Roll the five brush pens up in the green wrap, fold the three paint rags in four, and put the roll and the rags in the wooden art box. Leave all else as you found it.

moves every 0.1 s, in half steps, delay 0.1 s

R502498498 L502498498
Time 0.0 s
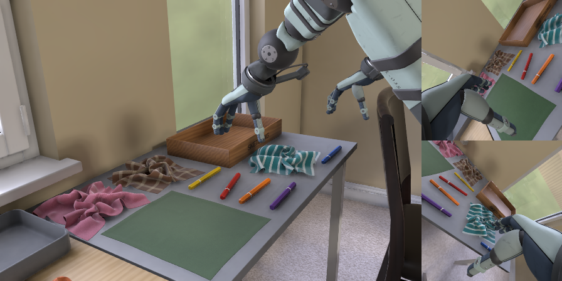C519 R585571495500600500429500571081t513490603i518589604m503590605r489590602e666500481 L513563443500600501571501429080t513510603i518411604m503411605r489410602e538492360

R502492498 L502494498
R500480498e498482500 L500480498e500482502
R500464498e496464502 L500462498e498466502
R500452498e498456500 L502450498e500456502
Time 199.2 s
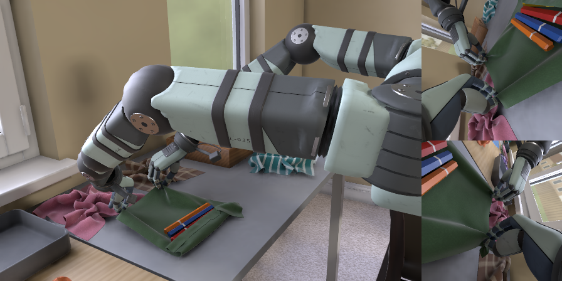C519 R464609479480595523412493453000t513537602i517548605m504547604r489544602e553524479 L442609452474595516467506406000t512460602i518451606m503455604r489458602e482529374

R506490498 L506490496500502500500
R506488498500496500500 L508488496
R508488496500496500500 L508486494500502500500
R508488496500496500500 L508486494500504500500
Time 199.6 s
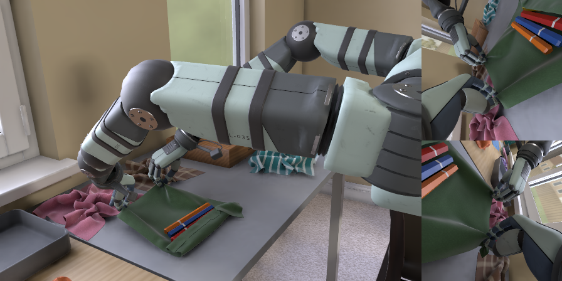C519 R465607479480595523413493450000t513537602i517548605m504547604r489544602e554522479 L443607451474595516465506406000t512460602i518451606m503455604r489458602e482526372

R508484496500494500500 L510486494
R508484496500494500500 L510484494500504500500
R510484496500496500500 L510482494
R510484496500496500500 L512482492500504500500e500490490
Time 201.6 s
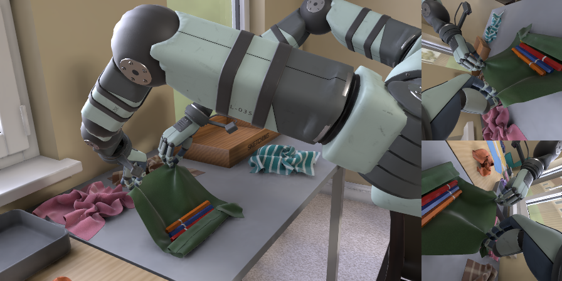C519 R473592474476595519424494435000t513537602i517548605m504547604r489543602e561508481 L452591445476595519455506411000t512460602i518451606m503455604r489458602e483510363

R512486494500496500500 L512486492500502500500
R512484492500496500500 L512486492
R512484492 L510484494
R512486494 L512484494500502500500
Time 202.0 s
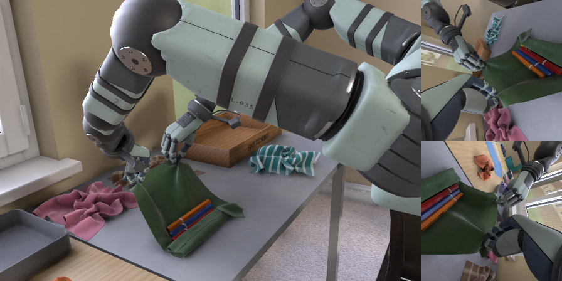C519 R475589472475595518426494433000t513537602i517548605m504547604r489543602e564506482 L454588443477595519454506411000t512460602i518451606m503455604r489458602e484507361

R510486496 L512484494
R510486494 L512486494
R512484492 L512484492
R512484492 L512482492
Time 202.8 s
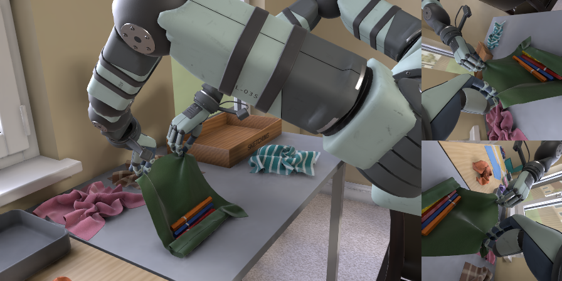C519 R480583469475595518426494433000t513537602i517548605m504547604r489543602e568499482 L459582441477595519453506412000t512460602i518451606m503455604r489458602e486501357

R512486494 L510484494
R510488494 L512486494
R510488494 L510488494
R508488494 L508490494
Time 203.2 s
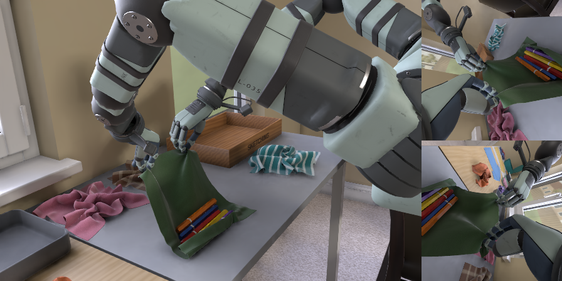C519 R482580468475595518426494433000t513537602i517548605m504547604r489543602e570497482 L461579439477595519453506412000t512460602i518451606m503455604r489458602e487498355

R506492496 L506492496
R506496498 L504494498
L504496498
hold
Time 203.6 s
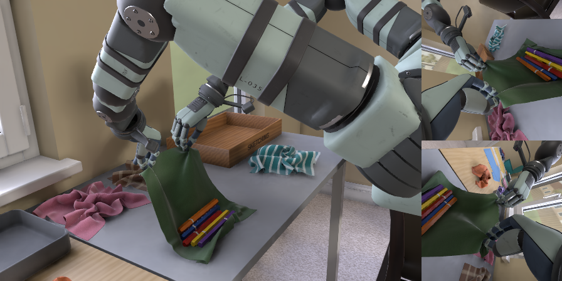C519 R483579467475595518426494433000t513537602i517548605m504547604r489543602e571495481 L462578439477595519453506412000t512460602i518451606m503455604r489458602e488497354

hold
hold
R498500500 L498500502
R496504502500502500500 L496504504
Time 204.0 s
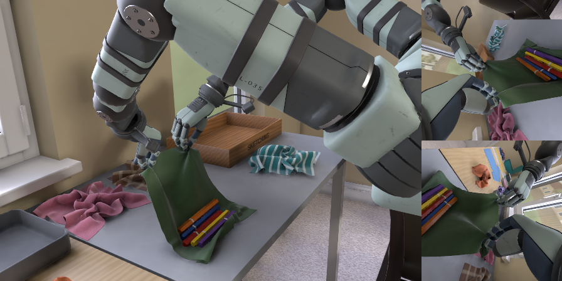C519 R483579468475595518426494433000t513537602i517548605m504547604r489543602e571495482 L462577439477595519453506412000t512460602i518451606m503455604r489458602e488497354

R492506504500504500500 L494508506500498500500
R490510506500506500500 L492510506
R490512508500506500500 L488510506
R488512508500506500500 L488512508500498502500
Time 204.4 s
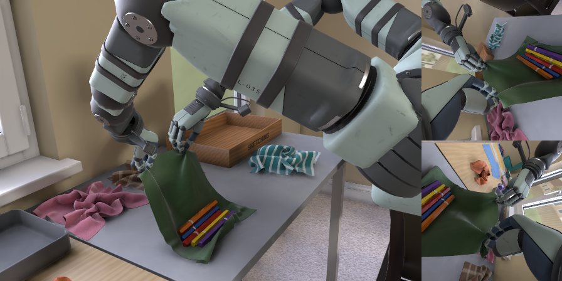C519 R480581469476595519424494436000t513537602i517548605m504547604r489543602e569498481 L459580440477595519454506411000t512460602i518451606m503455604r489458602e487500357

R486512510500506500500 L488514510
R486512510500508502500 L486514510500498500500
R486514510500508502500 L486516510500498500500
R486516508500508500500 L486516510500496500500
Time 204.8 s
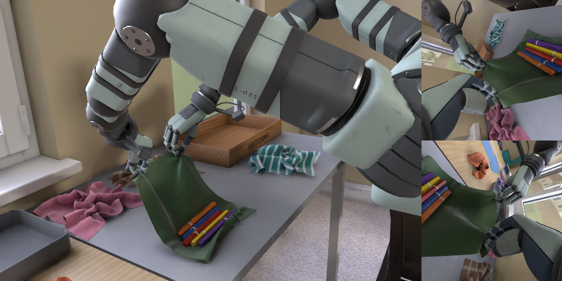C519 R477584471477595520421493439000t513537602i517548605m504547604r489543602e566500481 L456583442476595518455506411000t512460602i518451606m503455604r489458602e486502359

R486516508500508500500 L486516508
R486514508500506500500 L488516508
R488514508500506500500 L488516508500498500500
R490516508500508500500 L488516508500496500500
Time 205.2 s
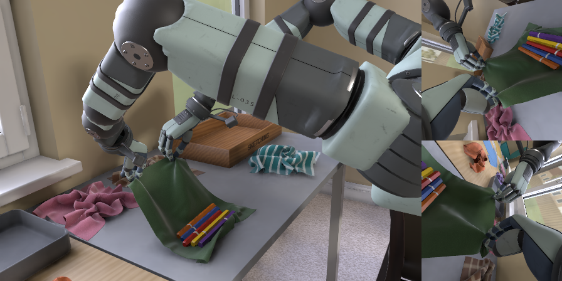C519 R473588473478595521418494444000t513537602i517548605m504547604r489543602e563503480 L453587444476595518457506410000t512460602i518451606m503455604r489458602e485506362

R490516508500508502500 L488516508502496502500
R492516506500506502500 L490518506
R492518506500506502500 L492520506502498500500
R492520506500506504500 L492520506500496500500
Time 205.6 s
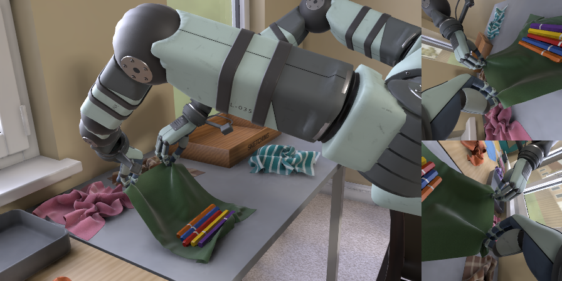C519 R471592475479595522415493448000t513537602i517548605m504547604r489543602e561507480 L450591446475595518459507409000t512460602i518451606m503455604r489458602e483510364

R492522506498506504500 L490520506500496502500
R492520506498508502500 L490520508502496502500
R492520506498508504500 L490520508
R490518506498506504500 L488520506502496502500
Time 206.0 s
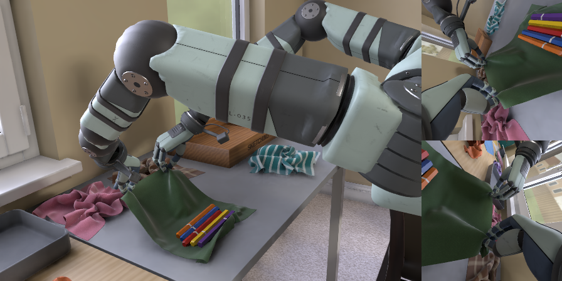C519 R468597477478595522412491453000t513537602i517548605m504547604r489543602e558511480 L447596448475595518462507408000t512460602i518451606m503455604r489458602e483515367

R492518506498506504500 L490518506502496502500
R492516506498508504500 L490516508504496500500
R492514506498508504500 L490514508504494500500
R490512508500508504500 L490512506
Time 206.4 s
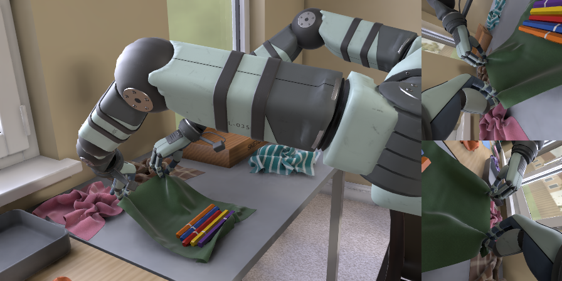C519 R466601478477595522410487458000t512537602i517548605m504547604r489543602e557516480 L444600450474595519464509407000t512460602i518451606m503455604r489458602e482520369

R490510508500508504500 L488508506502496502500
R490506508498508506500 L488508508504494502500
R488504508498508506500 L486506510504492502500
R488504508498508506500 L484504510506492502500
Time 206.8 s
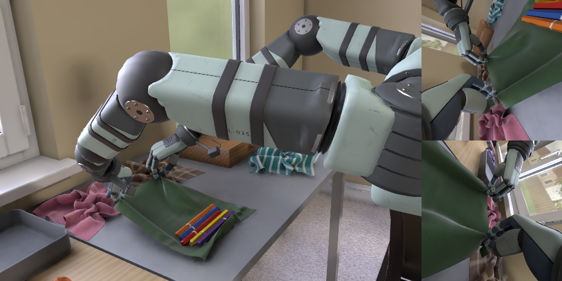C519 R463603480475594522408484464000t512537602i517548605m504547604r489543602e556520480 L441603452472594520468511406000t512460602i518451606m503455604r489458602e481524370

R486504510498510508500 L484502512508490502500
R484504510500512508500 L482502513508490502500
R482502511500510508500 L480504513508488502500
R484502510500510508500 L482504513508488502500
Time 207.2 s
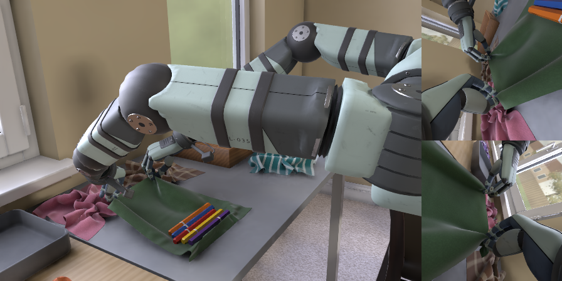C519 R458604483471593524407478472000t512537602i517548605m504547604r489543602e554524479 L436604455469592523476516404000t512460602i518451606m503455604r489458602e481529372

R486502512500510508500 L482502513508490502500
R486502510500510508500 L484500510510490502500
R488502508500508508500 L486500508508490502500
R490498506500508508500 L488500506506490504500
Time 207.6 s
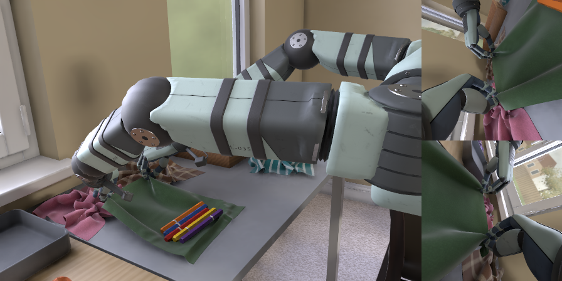C519 R455605485468591525406473478000t512537602i517548605m504547604r489543602e553527479 L432604458467591526483522404000t512460602i518451606m503455604r489458602e481532373

R494500504500506506500 L492500506506494504500
R496500504500504504500 L496500504504496502500
hold
R502498500
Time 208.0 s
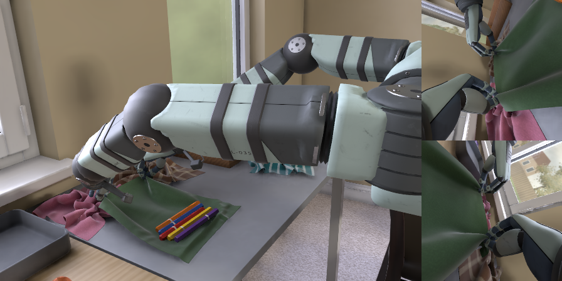C519 R453606486466590527406470482000t512537602i517548605m504547604r489543602e552529478 L430605459464589528487525404000t512460602i518451606m503455604r489458602e482535373

hold
hold
R502502502500500498500 L500502500498500498500
R498508504498500496500 L498508502496500496500
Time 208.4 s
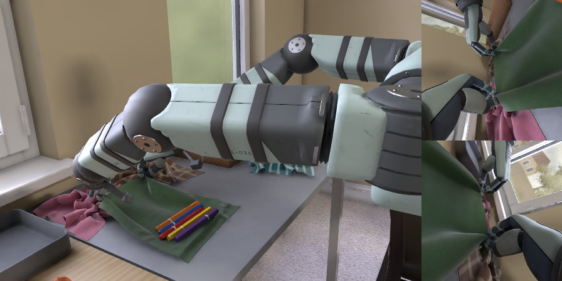C519 R453606486466590527406471482000t512537602i517548605m504547604r489543602e552530478 L429605459465590527487524404000t512460602i518451606m503455604r489458602e482535374

R496512504498500494500 L496512502496500496500
R496512504498498494500 L496512502494502496500
R498510504498498494500 L496512502
R500508504 L500508502496500498500
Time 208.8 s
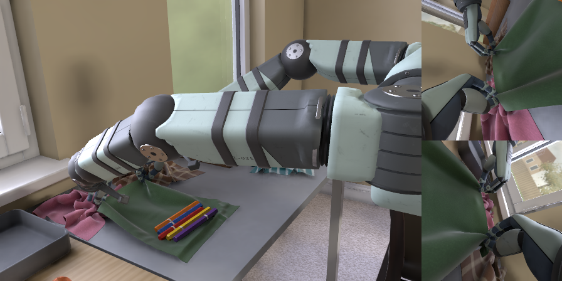C519 R452609487470592525405474481000t512537602i517548605m504547604r489543602e551532476 L428608460468591524487521403000t512460602i518451606m503455604r489458602e483539377

R502502502500500498500 L502502500
hold
hold
hold
hold
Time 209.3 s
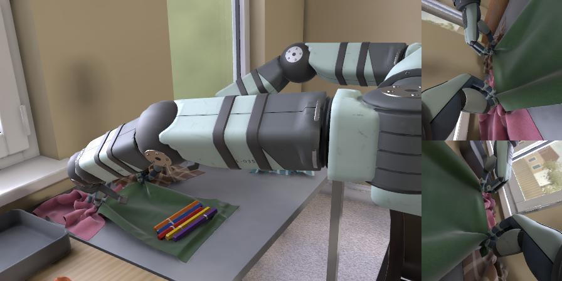C519 R452609488471593524405476481000t512537602i517548605m504547604r489543602e550534476 L428609460468592523487520403000t512460602i518451606m503455604r489458602e484542378

Rt502509496i500493497m500499499r500504500 Lt502502500i499504498m500498500r500496501
Rt501494501i500504500m499508501r500512500 Lt501513502i500495499m500490501r500488501
Rt500482502i501512500m499512501r500516500 Lt501521502i500489499m500486501r500483501
Rt500479503i500514501m500513501r500511500 Lt501521502i500487500m500486501r501488500
Rt500483502r500508500 Lt500513501r501493499
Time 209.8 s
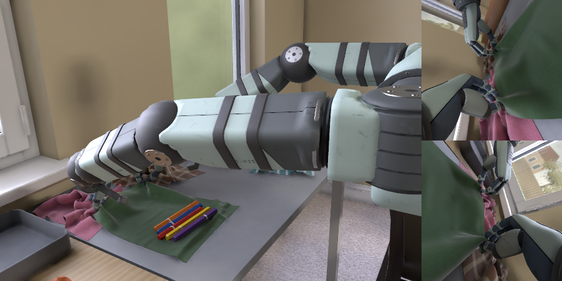C519 R452609488471593524405476481021t512524604i518557605m503558605r489557602e550534476 L428609460468592523487520403022t513477604i518442605m503442605r489443603e484542378

Rt500492500r500505500 Li500496500r500495499
Rt500498500i500501500m500501500
hold
hold
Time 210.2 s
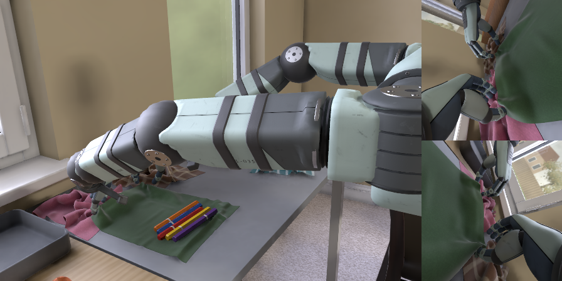C519 R452609488471593524405476481033t512517604i517562605m504562605r489562602e550534476 L428609460468592523487520403032t513483605i518438605m503438605r490439602e484542378

Lr500499500
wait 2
R506476500498498498500t500498500i500502500m500502500r500502500 L506476494500502496500t500502500i500498501m500498500r500498500
R508452500494494496500r500501500 L508454492500504490500
R514442498492490494500t500496500i500503500m500504500r500503500 L512444488498504488500t500503500i500497500m500497500r500497500
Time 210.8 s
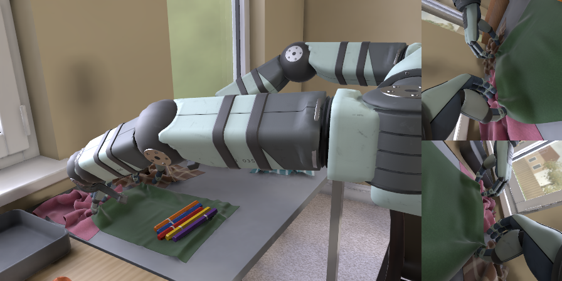C519 R452608488472593524405476481033t512517604i517562605m504562605r489563602e550532476 L428608460470592523487520403033t513484605i518438605m503438605r490438602e484540378

R520448495490488494500e517472517 L518450485498506486500
R526466493490486492500i500502500e521482519 L525464481498508486500m500498500r500498500
R534486489492484492500 L535484475496508488500
R545494481494480490500 L549492464494510490500e489466464
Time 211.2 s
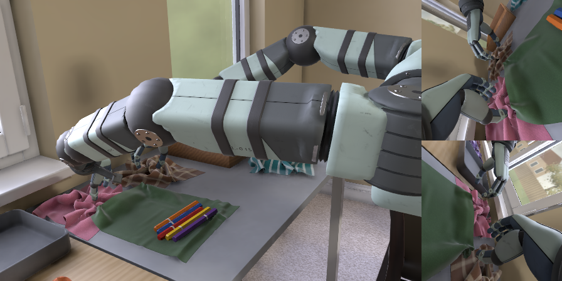C519 R456598487475596515406479474040t512513604i517565605m504566605r489565602e554525480 L431598457480595523484520403038t512486605i518435605m503435605r489435602e482532374

R555494474494476490500 L561494456492512490500
R565494468494474490500 L570492450492514490500
R573496466496472488500 L576494448490514492500
R573498464496472488500 L576496450490514492500
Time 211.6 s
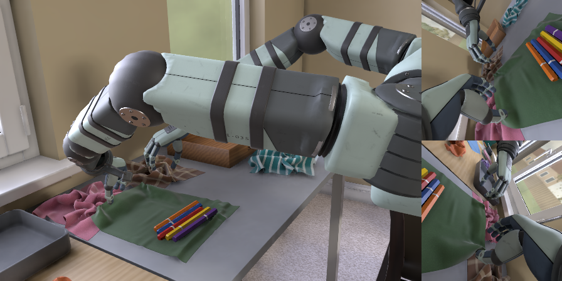C519 R469597480481598506411485456040t512513604i517566605m504566605r489566602e562516486 L446597447490598518476515404039t512486605i518435605m503434605r489434602e480519362

R569498464496474490500 L574498450490514492500
R563500466498476490500 L569500454490512494500
R559502468498476490500 L563502458492512494500
R559510468498478492500 L561508458494512494500e501488478
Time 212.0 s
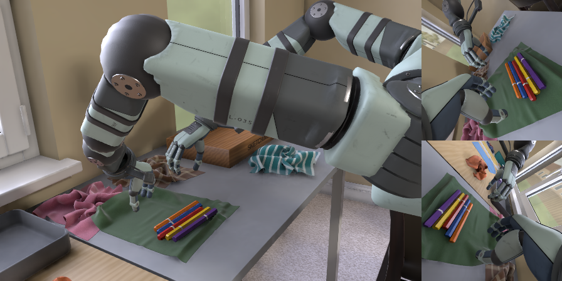C519 R482597474487599501419490442040t512513604i517566605m504566605r489566602e566511488 L460597437495599513469510406039t512486605i518435605m503434605r489434602e481512357

R561520466498478492500 L563516460494514494500e499494480
R561526464498476492500e510502510 L563524460492514496500e500496488
R559530468500478492500e506506508 L561530462492512496500
R553530470500482492500 L555530466494512496500
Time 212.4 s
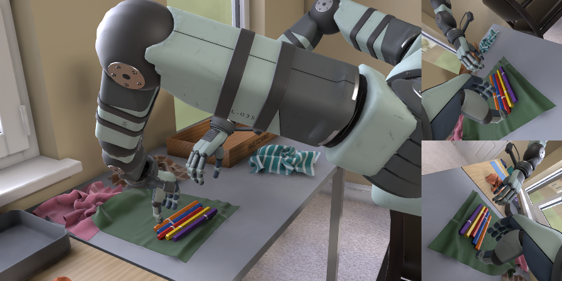C519 R497601466493600498432494427040t512513604i517566605m504566605r489566602e570509490 L475601427500600507459506409039t512486605i518435605m503434605r489434602e482509352

R547528473500484494500 L549526470496510498500
R535522479498486496500 L537520477498508498500
R526516485500490498500 L525516483498506498500
R514508492500496498500
